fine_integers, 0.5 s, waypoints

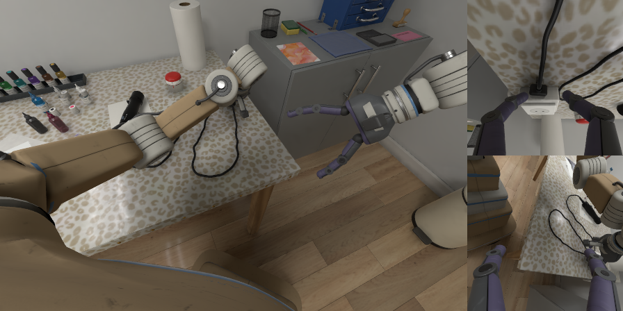R 423 -17 147, -20 68 -70, 51 69 52, 126, tips 0 -74 146, 0 74 147. L 591 250 58, 44 40 -81, -71 71 -3, 56, tips 0 37 146, 0 -36 147. Camera 106 28 474, 55 23 -81, 39 -92 0
42309,-1655,14688,-5912,-25205,-9423,12610,0,-7439,14602,0,7425,14651,59094,24967,5809,-9830,23368,2739,5612,0,3670,14590,0,-3601,14681

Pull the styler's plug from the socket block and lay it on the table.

42306,-1657,14690,-5912,-25211,-9422,12610,0,-7490,14591,0,7469,14671,57831,24470,11445,-9860,23365,2751,5617,0,3683,14592,0,-3592,14679
